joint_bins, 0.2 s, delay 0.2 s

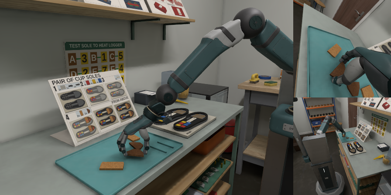R joints 45 45 93 5 1, 527 -448 34, 1 0 -100, 70 -72 1, 58, tips 16 11 125, 24 80 125, 6 86 126. Torso joints 630. Base. Camera 1037 54 422, -73 -64 -25, -66 75 0

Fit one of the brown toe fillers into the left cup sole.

146 121 139 125 128 114 128 128 128 128 128 128 128 128 128 128 128 128 128
